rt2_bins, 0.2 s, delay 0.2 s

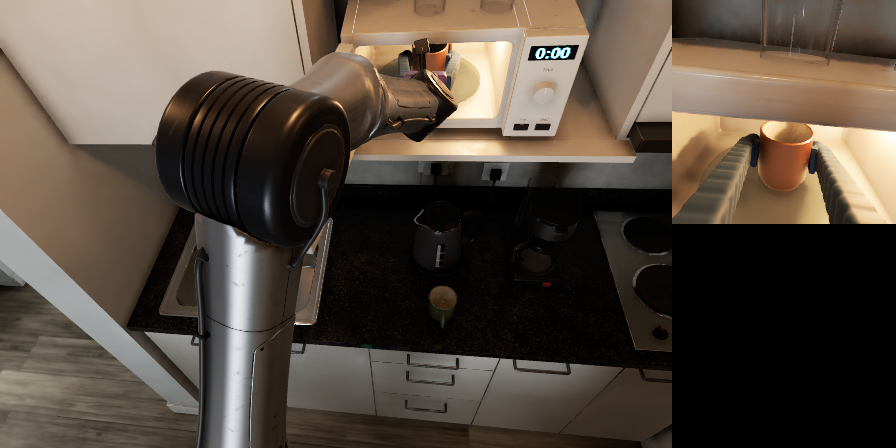R 997 -248 671, 93 -5 -37, -6 -100 0, 80. Camera 5 -210 1273, 62 16 -77, 12 -99 -10

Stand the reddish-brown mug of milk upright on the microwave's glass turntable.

0 128 128 128 128 128 128 105
